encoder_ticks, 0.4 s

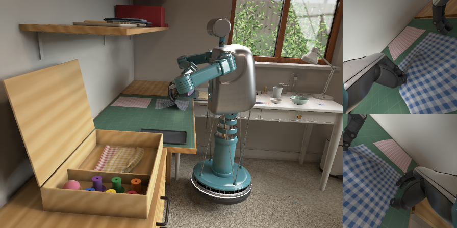R joints 85 30 -96 139 35 -104 105, 394 -80 61, 2 0 -100, 100 -2 2, 42, tips 15 18 124, 24 75 126, 7 75 125. L joints 79 37 -91 142 30 -102 97, 397 104 61, 3 0 -100, -100 1 -3, 0, tips 15 -39 125, 23 -46 124, 7 -48 126. Torso joints 236. Base. Camera 315 1783 532, 5 -94 -32, -100 -7 4
3017,2385,960,3625,2441,868,3246,42,15,18,124,24,75,126,7,75,125,2952,2465,1015,3660,2390,886,3157,0,15,-39,125,23,-46,124,7,-48,126,236,0,0,2048

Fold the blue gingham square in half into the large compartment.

2996,2378,946,3600,2421,888,3243,42,15,19,124,24,75,126,7,75,125,2952,2465,1015,3660,2390,887,3157,0,17,-56,118,22,-41,122,5,-40,121,236,0,0,2048
